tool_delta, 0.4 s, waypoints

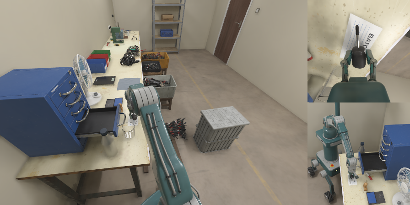R -149 678 642, -1 100 1, 87 1 50, 33. Camera 713, 0 64 76, 100 0 0

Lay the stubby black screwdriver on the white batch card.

R500498501500500500490
